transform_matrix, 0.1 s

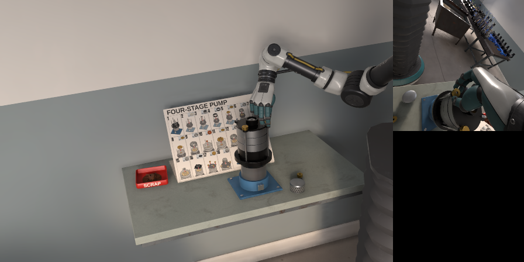R 452 -360 279, 0 0 -100, 11 99 0, 14, tips 15 31 124, 23 61 125, 6 60 124, -10 40 65, -21 39 59. Base. Camera 247 947 880, 31 -85 -43, -95 -30 -9
matrix: -0.994 0.114 0.001 0.452 0.114 0.994 -0.004 -0.360 -0.002 -0.004 -1.000 0.279; gripper: 0.014; thumb: 0.015 0.031 0.124; index: 0.023 0.061 0.125; middle: 0.006 0.060 0.124; ring: -0.010 0.040 0.065; little: -0.021 0.039 0.059
base: 0.000 0.000 0.000

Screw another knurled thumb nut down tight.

matrix: -0.863 0.506 -0.001 0.451 0.506 0.863 -0.003 -0.361 0.000 -0.003 -1.000 0.279; gripper: 0.000; thumb: 0.017 0.053 0.116; index: 0.022 0.052 0.121; middle: 0.006 0.052 0.120; ring: -0.010 0.040 0.062; little: -0.020 0.039 0.056
